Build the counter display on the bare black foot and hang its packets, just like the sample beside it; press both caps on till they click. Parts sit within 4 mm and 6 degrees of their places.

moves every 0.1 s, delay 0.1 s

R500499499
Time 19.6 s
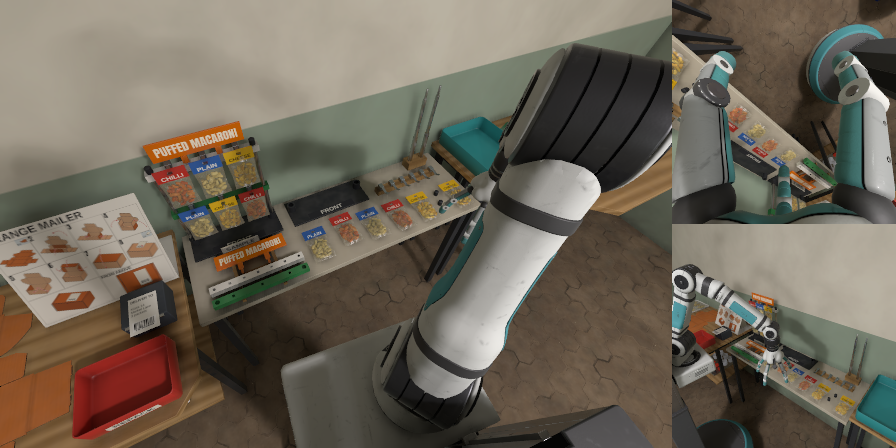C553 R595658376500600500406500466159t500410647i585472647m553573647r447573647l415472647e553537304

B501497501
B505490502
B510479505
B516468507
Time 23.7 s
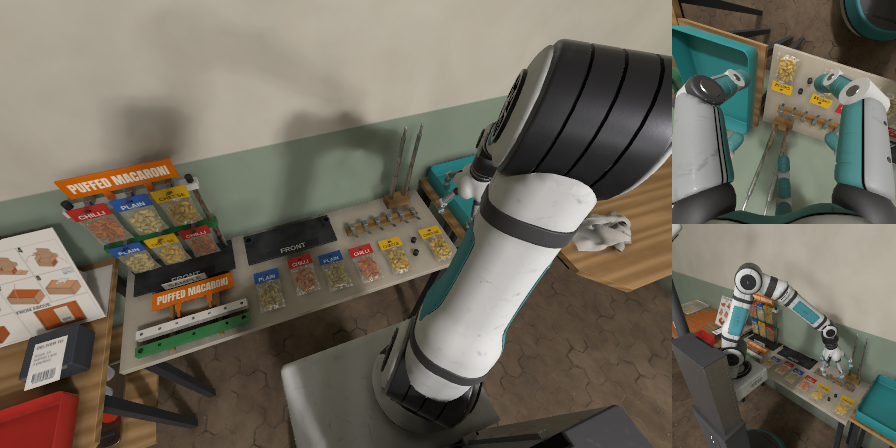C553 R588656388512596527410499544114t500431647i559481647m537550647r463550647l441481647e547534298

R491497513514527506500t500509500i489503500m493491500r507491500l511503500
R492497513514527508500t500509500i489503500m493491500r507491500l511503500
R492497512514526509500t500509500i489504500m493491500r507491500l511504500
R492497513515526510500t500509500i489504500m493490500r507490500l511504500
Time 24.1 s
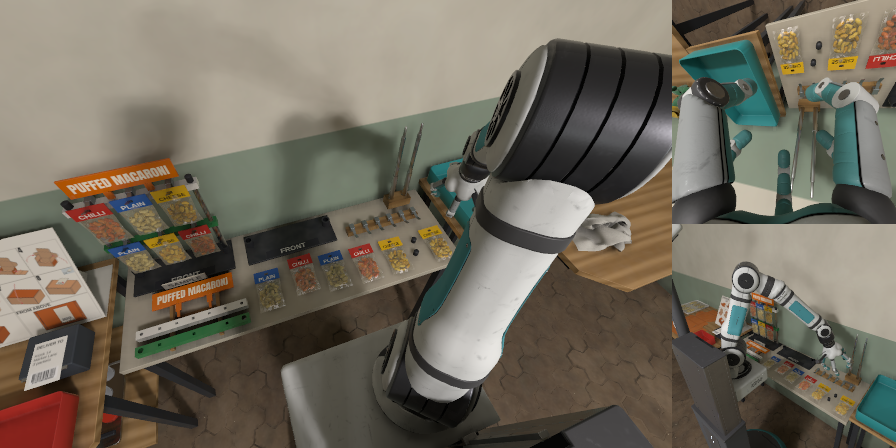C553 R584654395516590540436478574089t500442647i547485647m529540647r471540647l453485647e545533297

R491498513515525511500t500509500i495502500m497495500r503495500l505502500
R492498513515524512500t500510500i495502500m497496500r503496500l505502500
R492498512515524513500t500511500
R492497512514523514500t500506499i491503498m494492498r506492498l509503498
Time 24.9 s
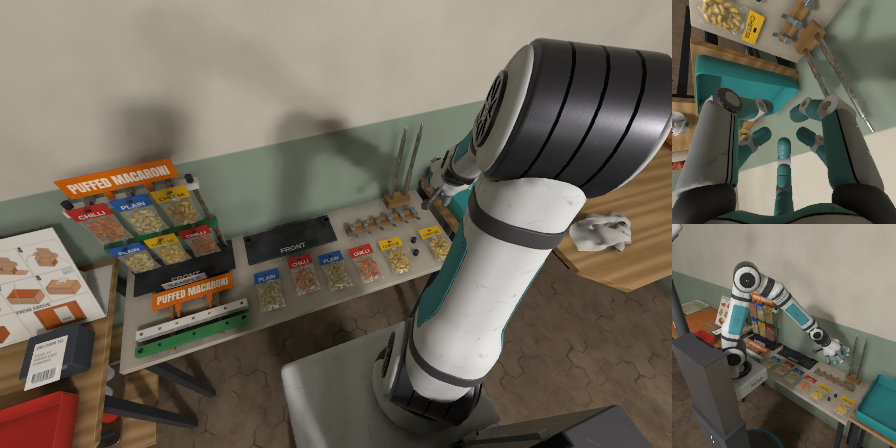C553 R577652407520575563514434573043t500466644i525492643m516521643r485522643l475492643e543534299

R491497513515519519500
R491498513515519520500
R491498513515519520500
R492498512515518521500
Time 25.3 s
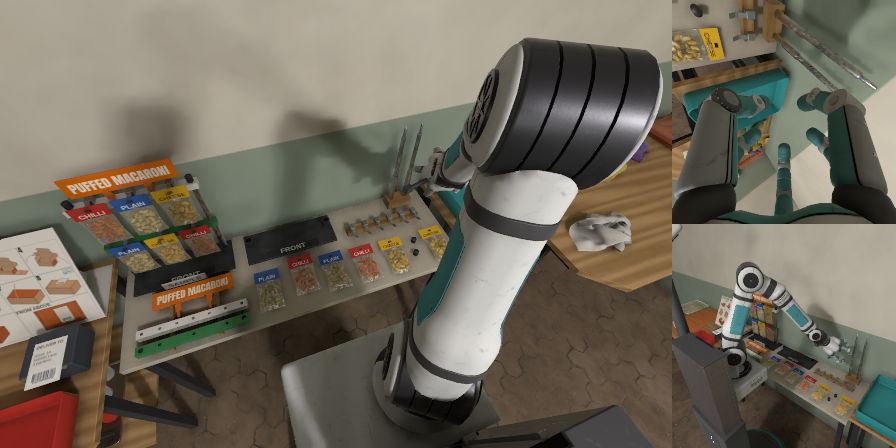C553 R573651414520565573553430548062t500461646i537488646m523531646r478531646l463488646e543535302

R492498512515517522500
R492497513515515522500
R492497513515515522500
R493497512515514523500
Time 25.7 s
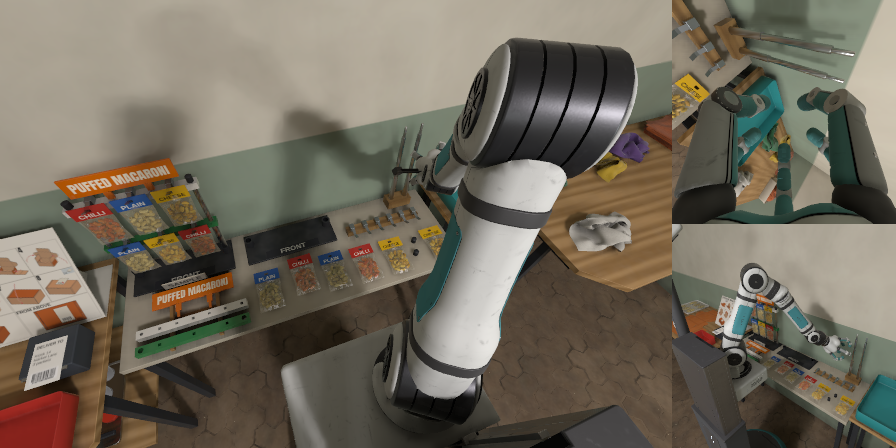C553 R570650419520556580579443521062t500461646i537488646m523531646r477532646l463488646e543536306

R492498512515513524500
R492498512514513525500
R493498512514512525500
R493497513515511525500
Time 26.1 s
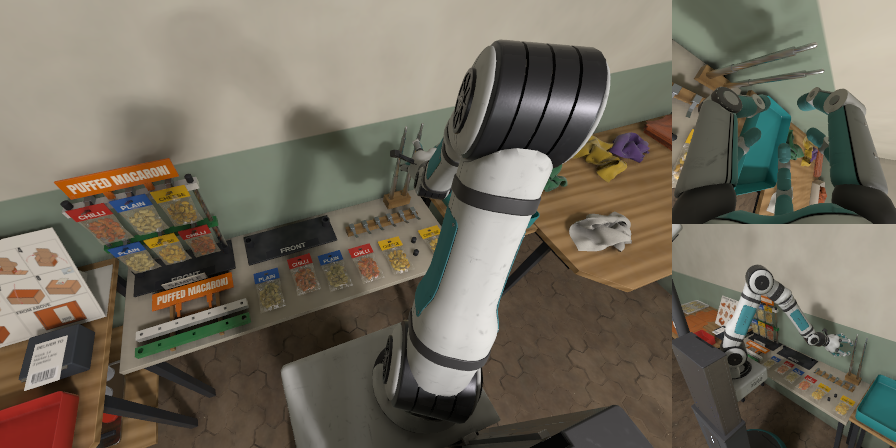C553 R566649425519546587596474493062t500461646i537488646m523531646r477532646l463488646e543538311

R492497513515510525500
R492497512514509526500
R493498511514508526500
R493498512515507526500
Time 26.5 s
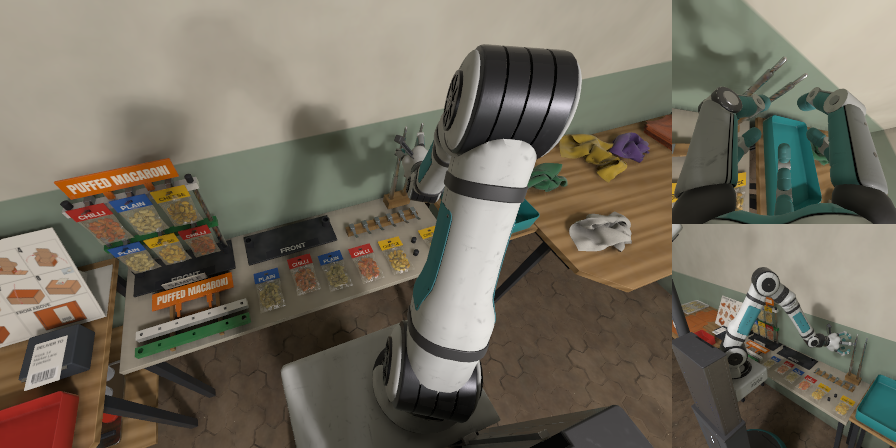C553 R562648432517532593595521475062t500461646i537488646m523531646r477532646l463488646e543543319

R493497513515506527500
R493498512514505528500
R493498511514505527500
R493498511514504526500
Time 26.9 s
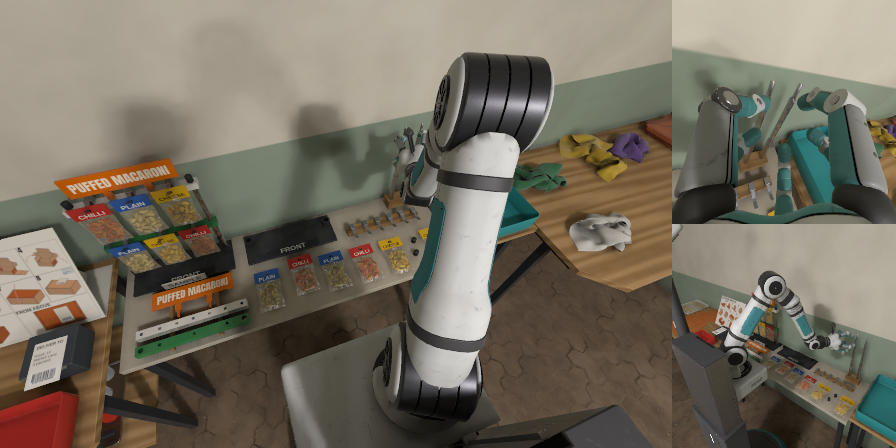C553 R559647437515519597575562476062t500461646i537488646m523531646r477532646l463488646e542548326

R493498511513502526500
R494498510512501523500
R495498508510501519500
R496498506508500515500
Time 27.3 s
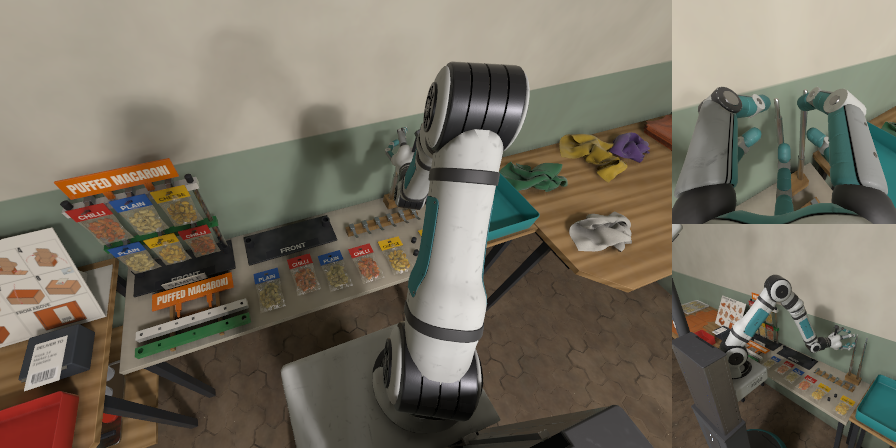C553 R556646442514506599546588488062t500461646i537488646m523531646r477532646l463488646e542553332

R497498505506500511500
R498499504504500508500
R498498503503500505500
R498499501
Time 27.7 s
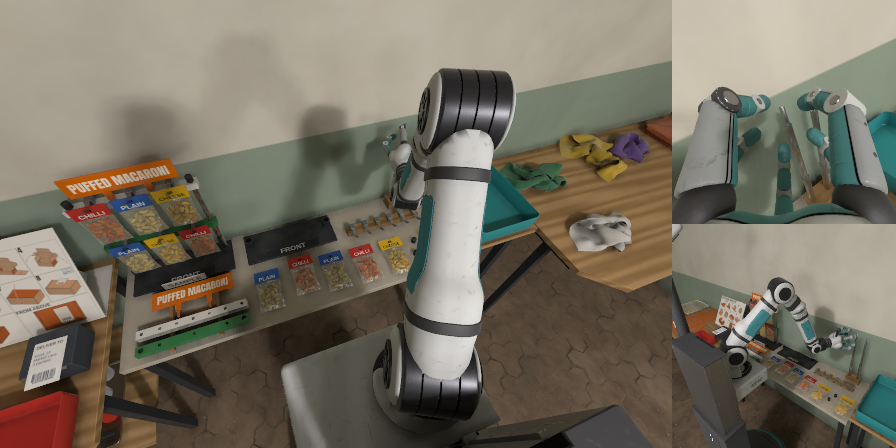C553 R554645445514501599531595495062t500461646i537488646m523531646r477532646l463488646e541555335

hold
hold
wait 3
R501498498
hold
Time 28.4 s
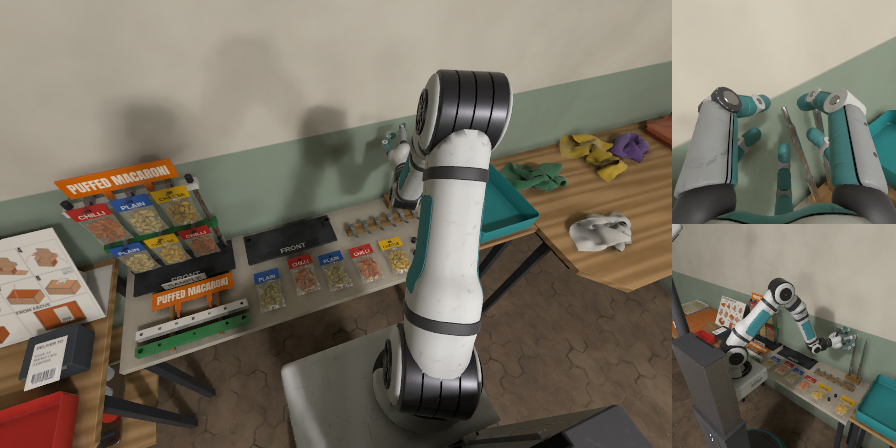C553 R554645445514500599531595496062t500461646i537488646m523531646r477532646l463488646e541555335

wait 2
R500500499
R500503499e500505500
R500508499e500510500
R500513499e500515500
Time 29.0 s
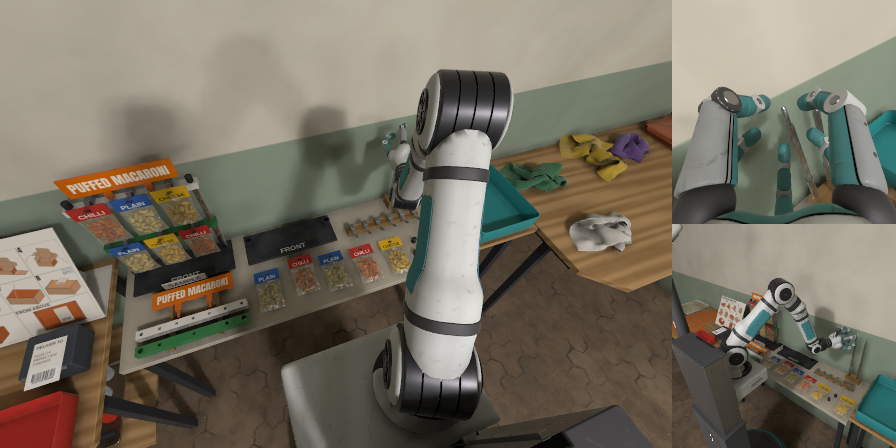C553 R554645445514500599531595496062t500461646i537488646m523531646r477532646l463488646e541556335

R500517499e500519500
R501522499e501522501
R501525499e501525504
R500523499e501524503
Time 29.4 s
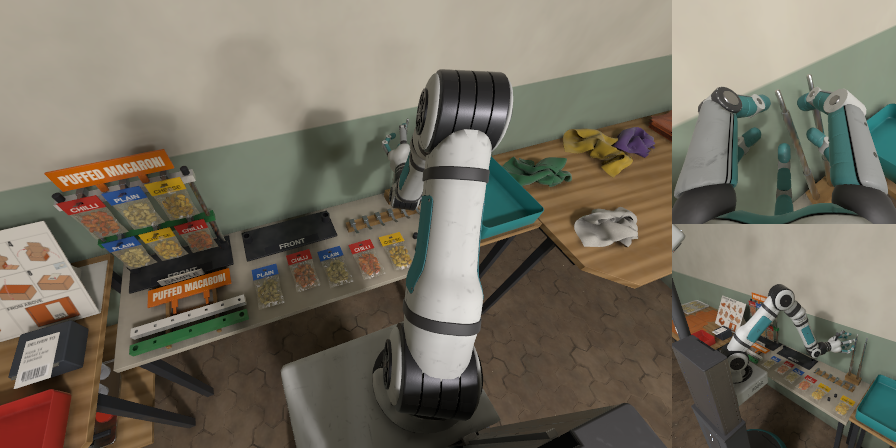C553 R554646445514500599531595495062t500461646i537488646m523531646r477532646l463488646e541557336

R500520499e500521501
R500519499e500520500
R500519499e500521500
R500520499e500521500
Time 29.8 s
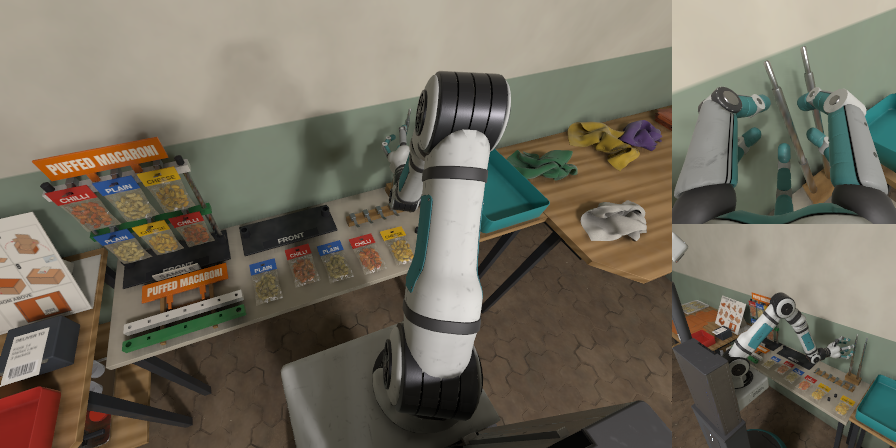C553 R554647445514500599531595496062t500461646i537488646m523531646r477532646l463488646e541558336

R501519499e500520500
R501517499e500519499
R500518499e500520500
R500519499e500520500
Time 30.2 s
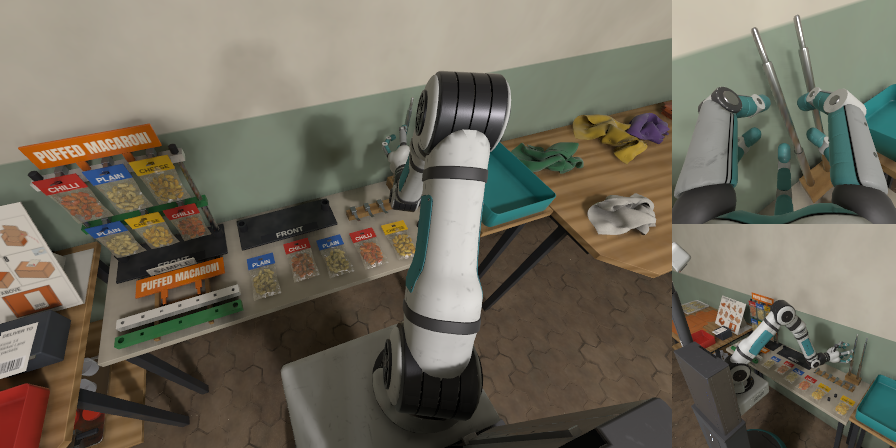C553 R554647445514500599531595496062t500461646i537488646m523531646r477532646l463488646e541556336

R500520499e500521501
R500518499e500520500
R500519499e500520500
R500519499e500521500
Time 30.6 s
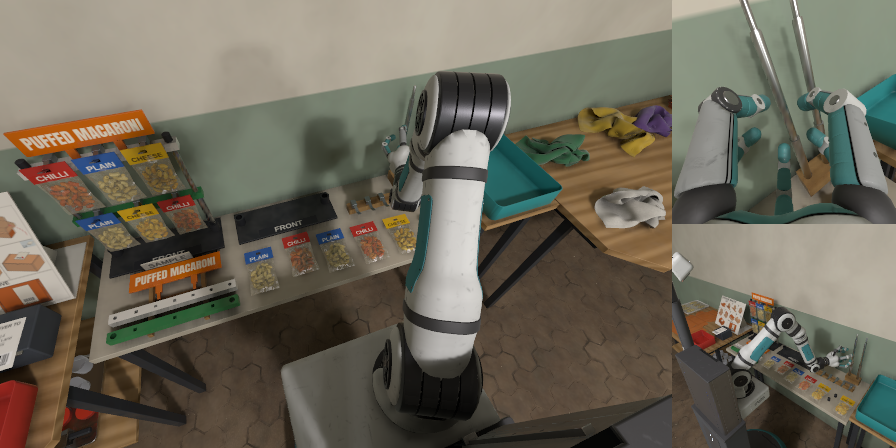C553 R554647445514500599531595496062t500461646i537488646m523531646r477532646l463488646e541558336

R501519499e500521500
R501518499e500520500
R500519499e500520501
R500518499e500520500
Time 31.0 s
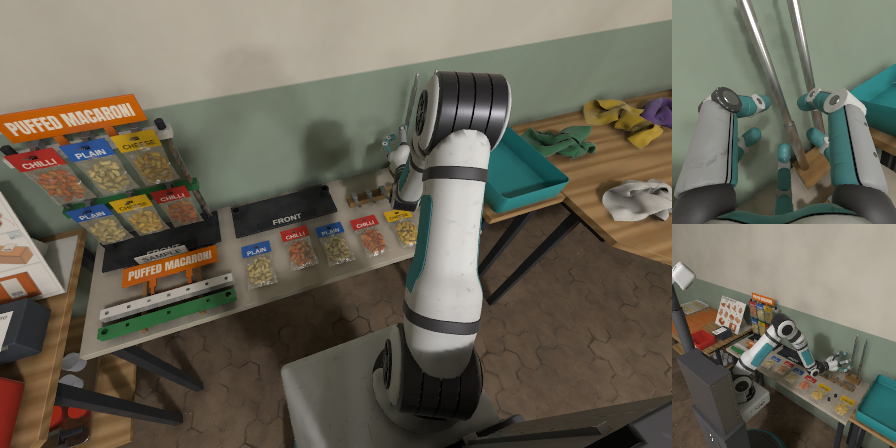C553 R554647445514500599531595496062t500461646i537488646m523531646r477532646l463488646e541557336

R500519499e500521500
R500519499e500521500
R500518499e500520500
R500515500e500518498
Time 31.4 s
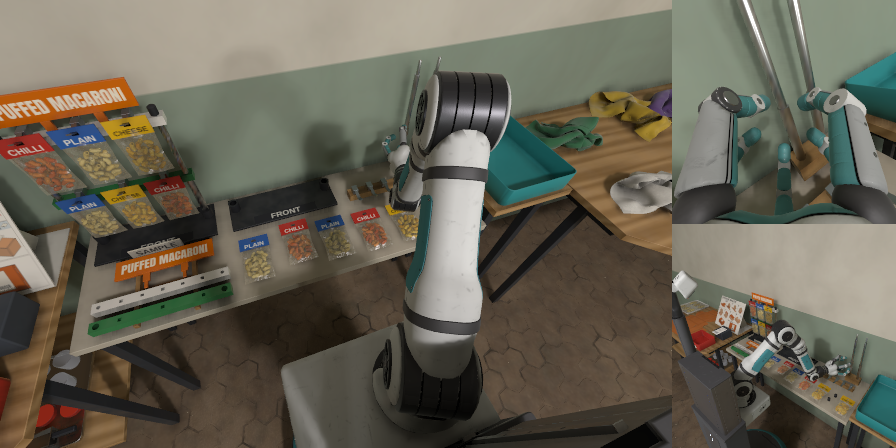C553 R554647445514500599531595496062t500461646i537488646m523531646r477532646l463488646e541557336

R501510499e500514497
R500505499e500508498
hold
hold
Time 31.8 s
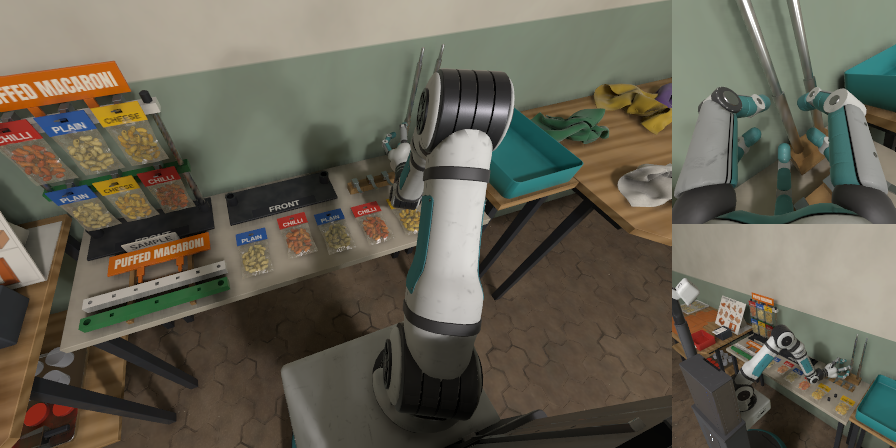C553 R554645445514500599531595496062t500461646i537488646m523531646r477532646l463488646e541555335

hold
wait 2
Rt500476500i496502500m498497500r487518500l510504500
Rt500464500r483523501
Rt500468500m498497500r483523501l509503500
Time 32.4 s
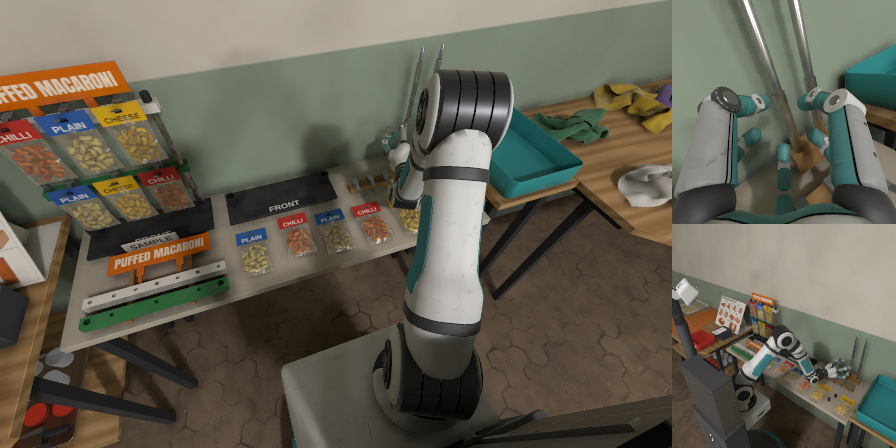C553 R554645445514500599531595496075t500449647i536488646m522530646r472539647l467489647e541555335

Rr487517499
hold
hold
hold
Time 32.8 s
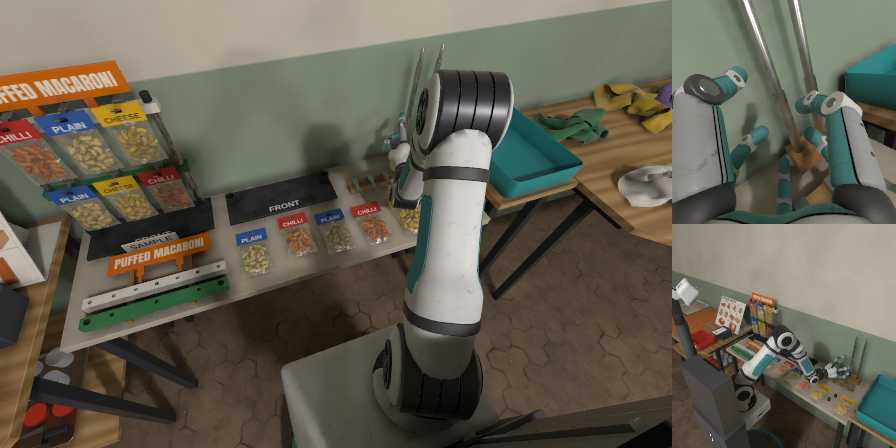C553 R554645445514500599531595496107t500425647i533490646m521528646r457559647l473491646e541555335

hold
hold
R502499509
R504498518
R505498522
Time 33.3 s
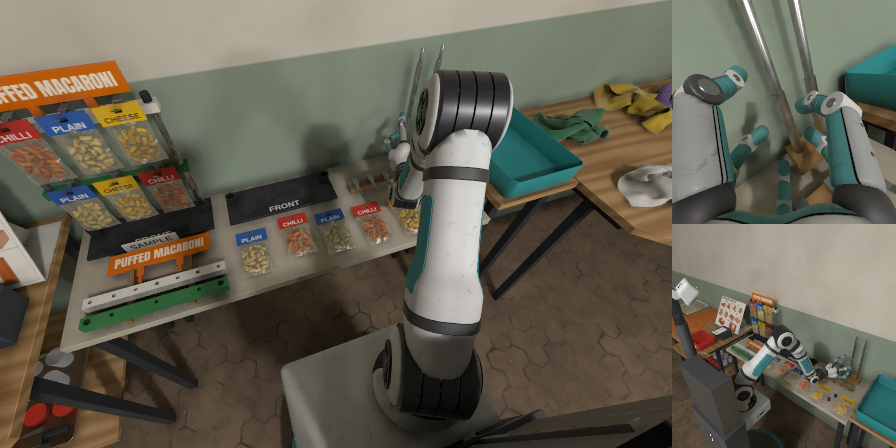C553 R554645448514500599531595496108t500425647i533490646m520528646r456561646l473491646e542557336

R504497520
R503498516
R502499511
hold
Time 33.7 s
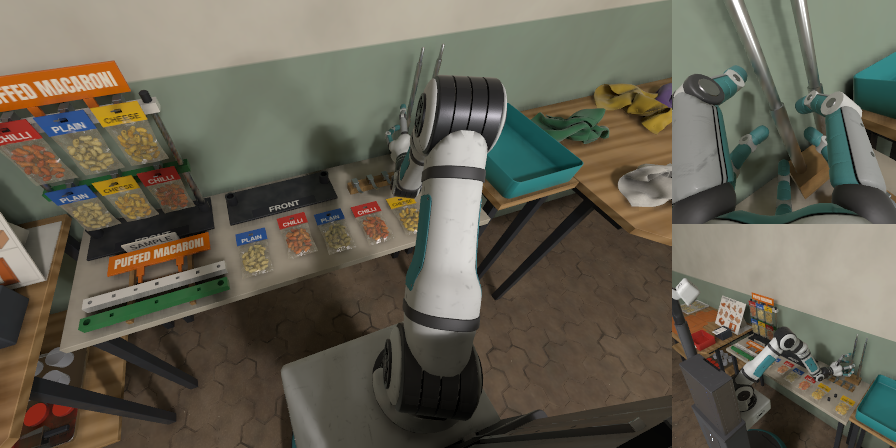C553 R556645456514500599531595496108t500425647i533490646m520528646r456561646l473491646e542559339

R501499500
hold
hold
Ri489503500m494491500l510503500
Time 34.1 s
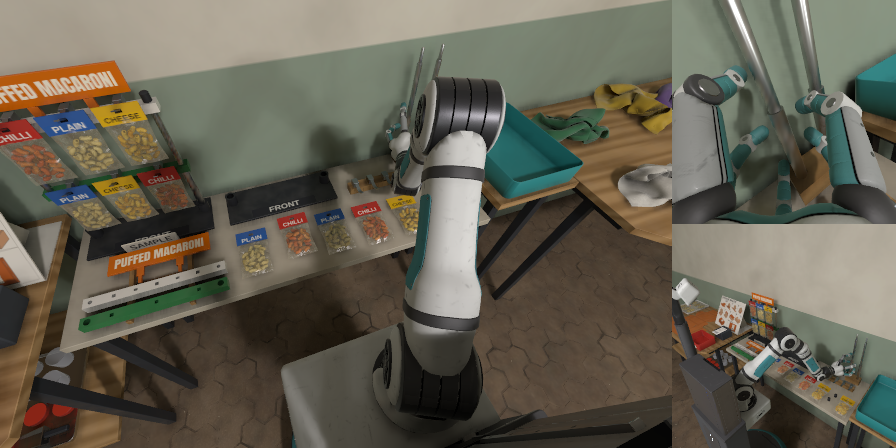C553 R556645457514500599531595496108t500425647i533490646m520528646r456561646l473491646e542560339

Ri488503502m493490502l512504501
Ri488504501m493490501l512504500
Ri488504501m493490501l512504500
Ri488504499m492489499l513504498
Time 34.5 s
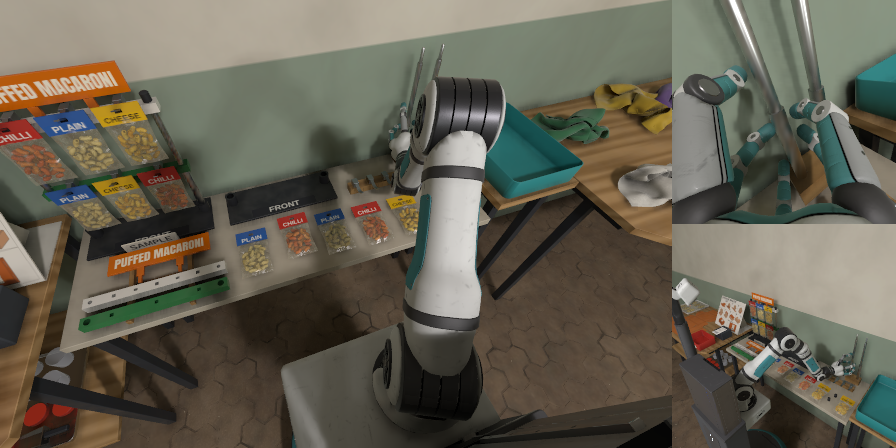C553 R556645457514500599531595496100t500425647i521493648m513518648r456561646l485495648e542560339

Ri487504498l513504497
Ri483504495m491489496l517506493
Ri482504493m488486492l520506490
Ri483503493m489488493
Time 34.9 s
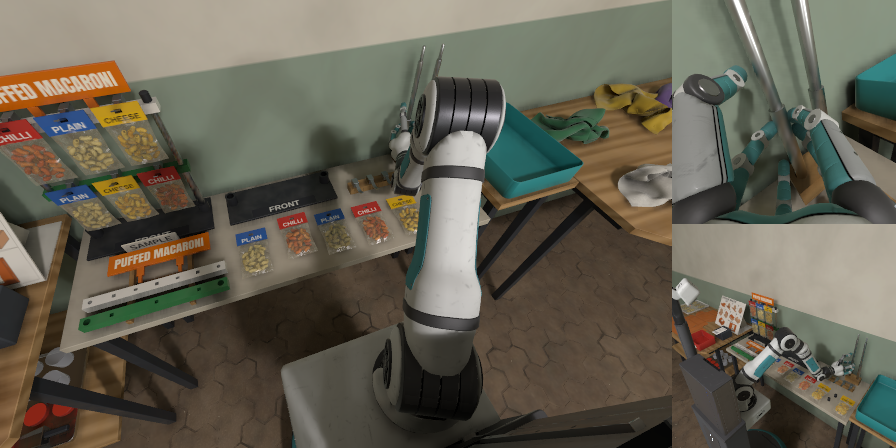C553 R556645457514500599531595496095t500425647i515496650m510512649r456561646l484495651e542560339

Ri486501494m490491494l522507488
Ri488500495m491494495l524507487
Ri489499495m491495496
R500497499
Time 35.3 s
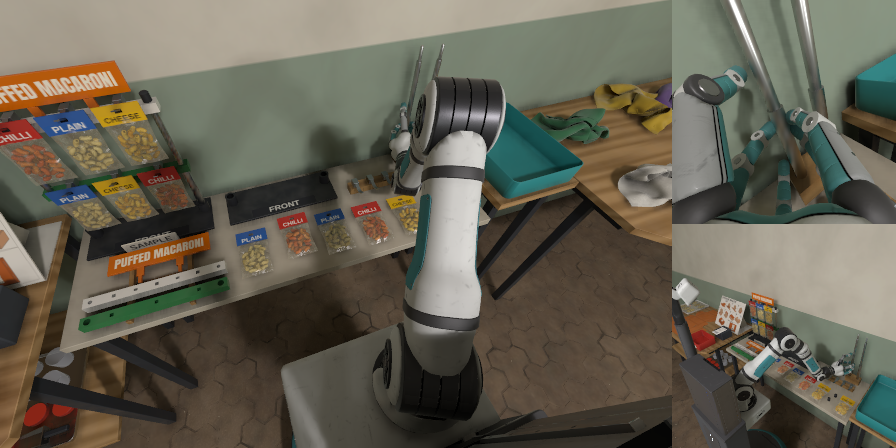C553 R556645457514500599531595496094t500425647i514497650m510511649r456561646l484495652e542560339

R500488499
R499476499
R496470498501499500500
R490471495501498500500
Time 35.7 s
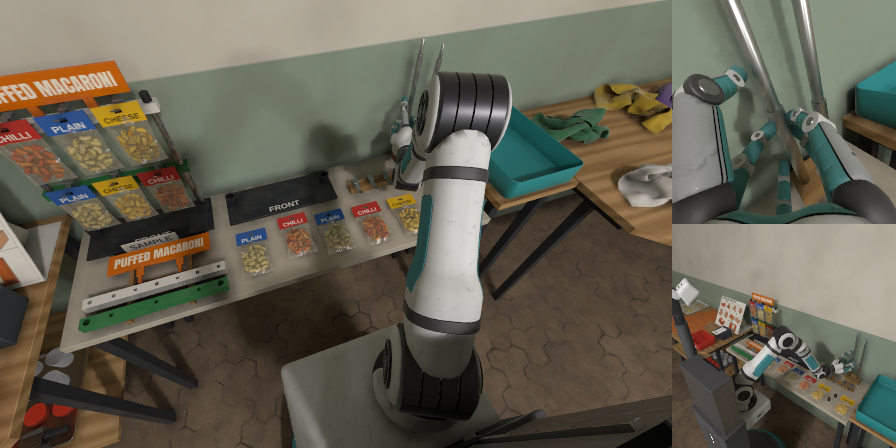C553 R556638457514500599531595496095t500425647i514497650m510512649r456561646l483495652e542557336

R474481489500496500500
R459491483500493500500
R451497480500491500500
R449498480501491500500
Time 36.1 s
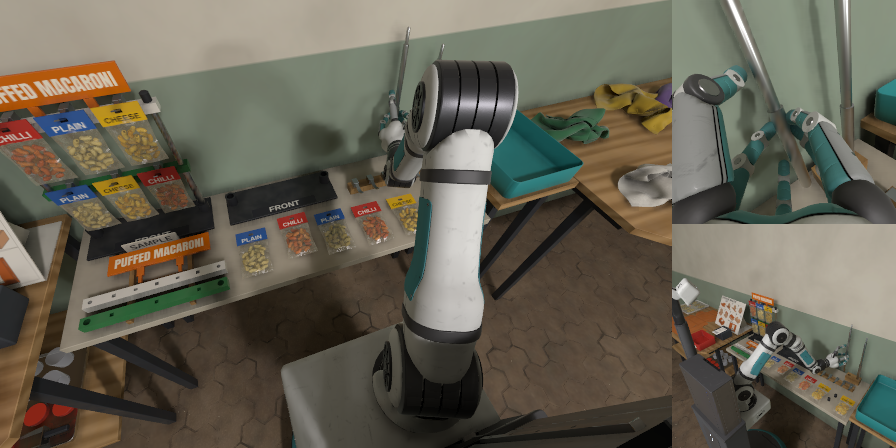C553 R542632451506500600531595498095t500425647i514497650m510512649r456561646l483495652e538550329

R449498479501491500500
R450498479500491500500
R450498479500491501500
R449498480501491501500
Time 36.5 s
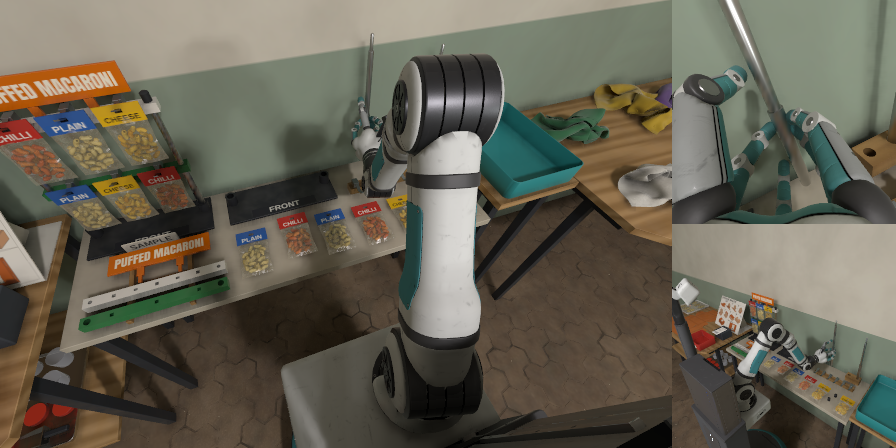C553 R520632442492500600531595502095t500425647i514497650m510512649r456561646l483495652e531547325

R450499480500491500500
R450498479500491500500
R450497479500491500500
R450498479500491500500
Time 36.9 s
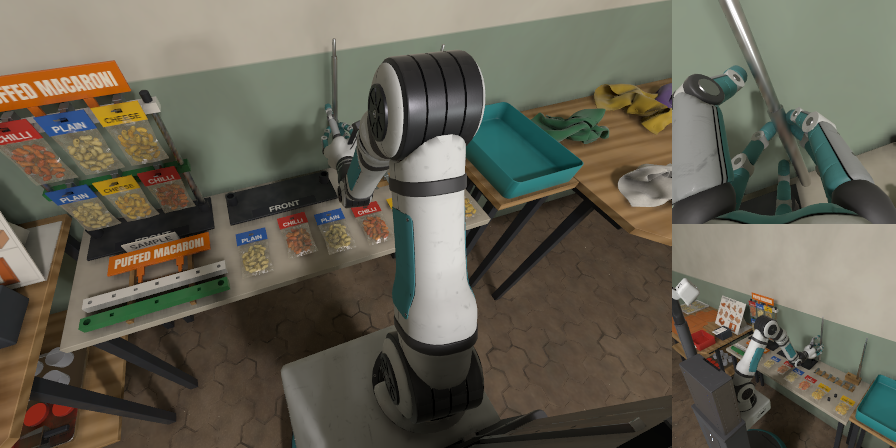C553 R497631433479500598530595507095t500425647i514497650m510512649r456561646l483495652e524545321

R450498480501491500500
R450498480501491500500
R450499480500491500500
R450498479500491500500
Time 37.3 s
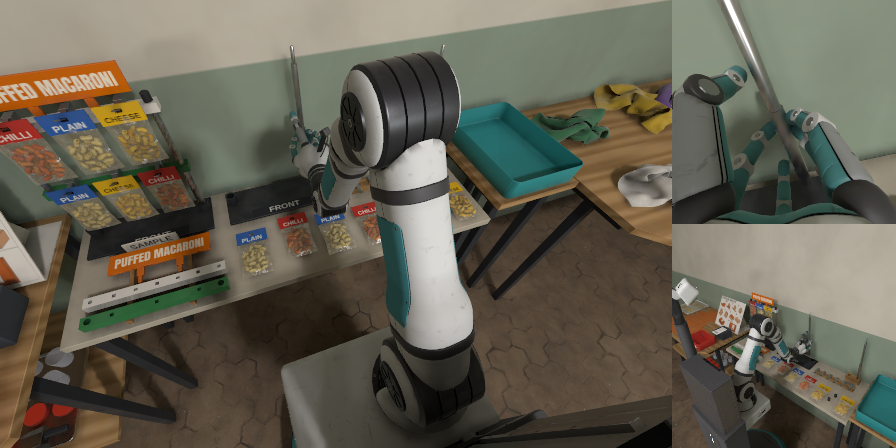C553 R474631424467499594529595511095t500425647i514497650m510512649r456561646l483495652e517544318

R451498479500491500500
R451498480500491500500
R450498480500490500500
R450498480500490501500
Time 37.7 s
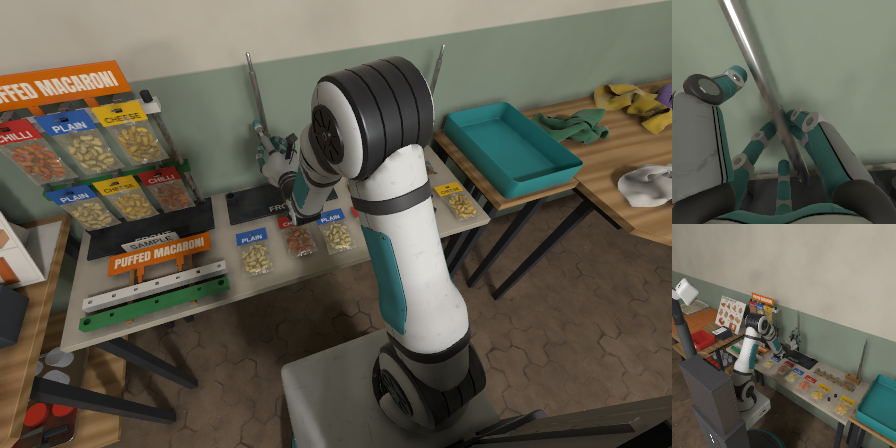C553 R452631415455500589528595514095t500425647i514497650m510512649r456561646l483495652e510544314

R452499480500492501500
R454500481501493500500
R460501484501495500500
R467502487500497500500
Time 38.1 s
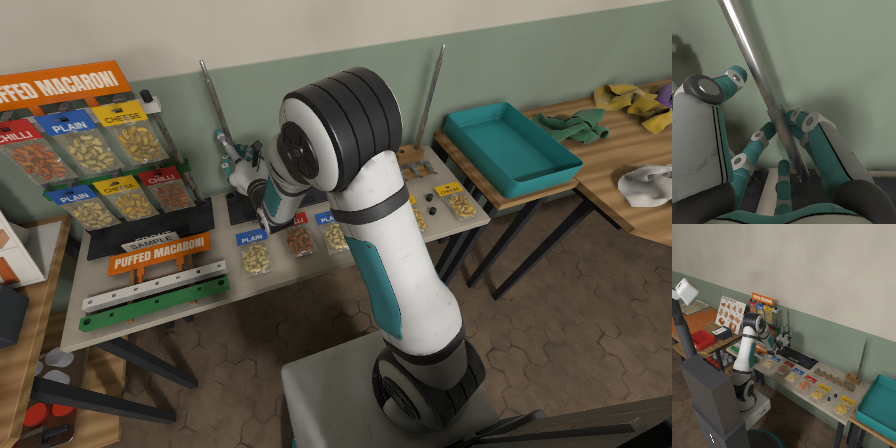C553 R428631405445499583525595518095t500425647i514497650m510512649r456561646l483496652e501547312

R477502491
R485501494
R493501496
hold
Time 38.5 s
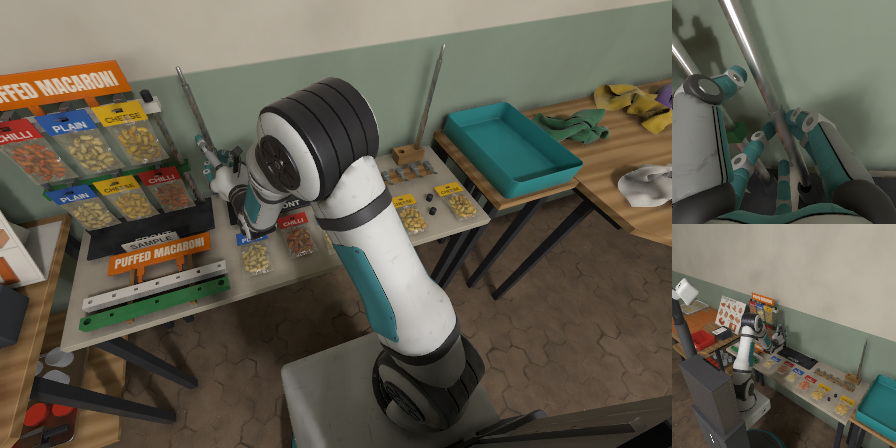C553 R421633402444499583526595518095t500425647i514497650m510512649r456561646l483495652e497548311

hold
hold
hold
R502498500
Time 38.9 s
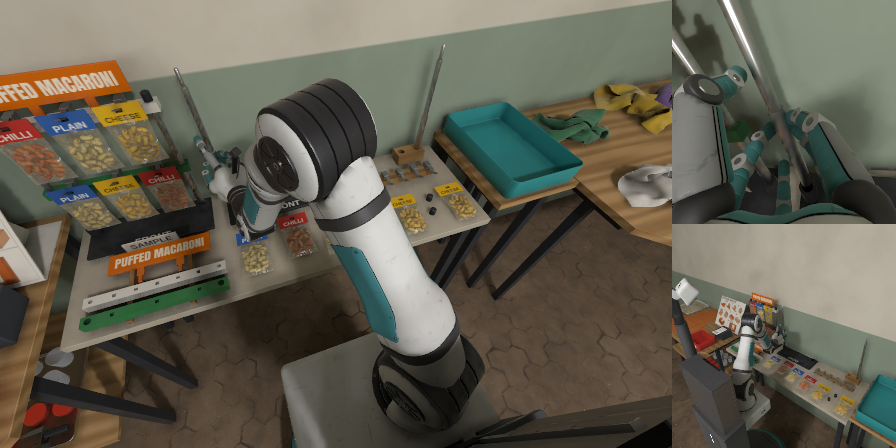C553 R421633402444499583525595518095t500425647i514497650m510512649r456561646l483496652e497548311

hold
R502498500
R502498500
hold
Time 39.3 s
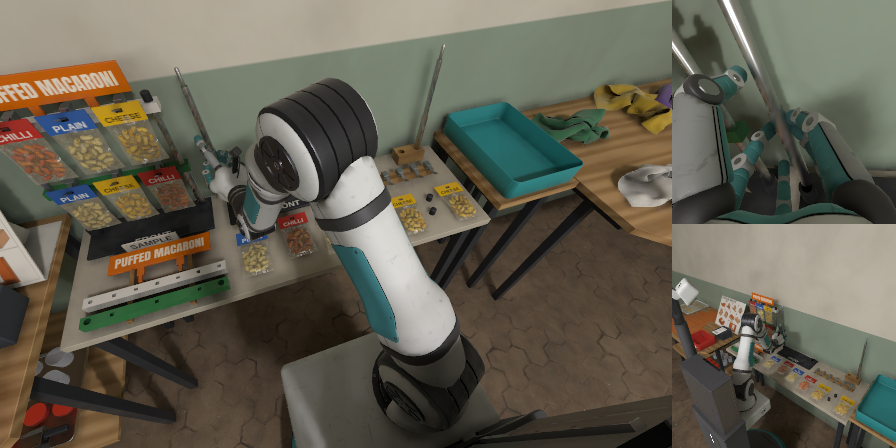C553 R421633403444499583525595518095t500425647i514497650m510512649r456561646l483496652e497548311

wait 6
R501503499499500500500
R501508499498500501500
R501508499
R501505499
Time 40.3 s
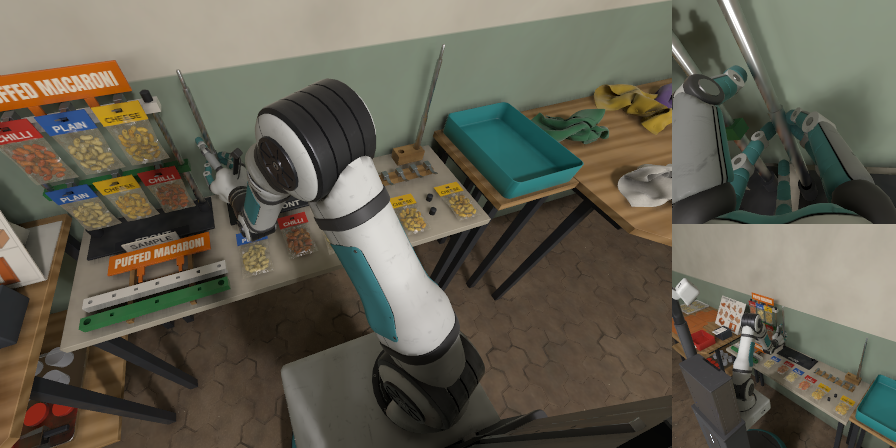C553 R421635402444501583525595516095t500425647i514497650m510512649r456561646l483496652e496549312

R501504499
R501504500
R501502500500500500500
hold
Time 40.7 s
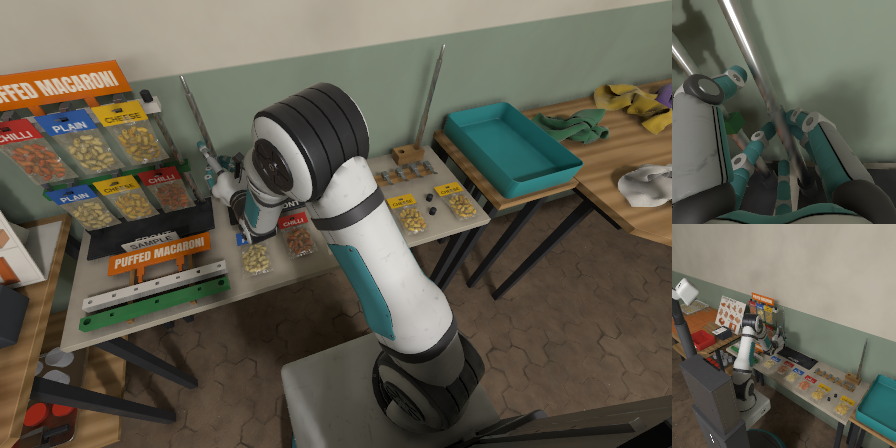C553 R421638403444501583525595516095t500425647i514497650m510512649r456561646l483496652e495551313

hold
R501505499
R501511499
R501513499
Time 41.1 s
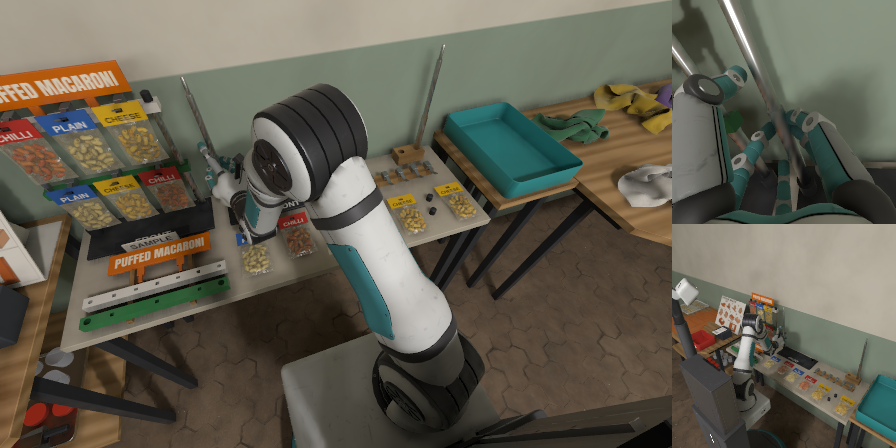C553 R421639403444501583525595516095t500425647i514497650m510512649r456561646l483496652e494551314

R501510499
hold
R501500500
hold
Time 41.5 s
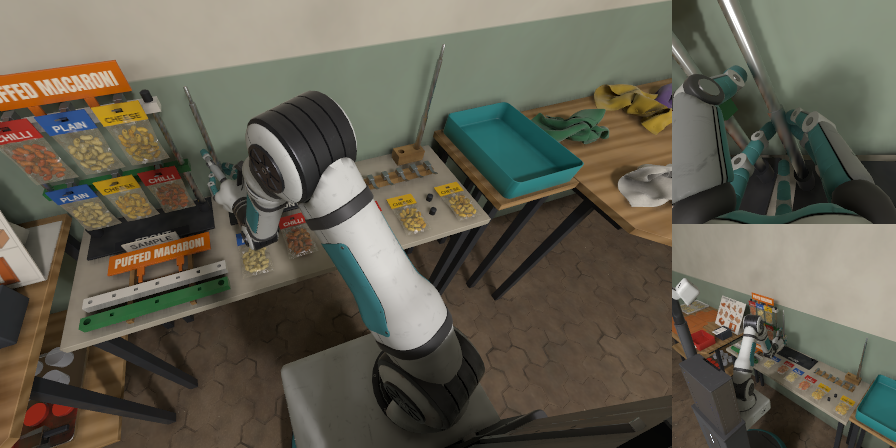C553 R421643402444501583525595516095t500425647i514497650m510512649r456561646l483495652e492554316

hold
Ri508497501m504507501l503501498
Ri512496500m507511500l488496500
Ri512495500m506511500
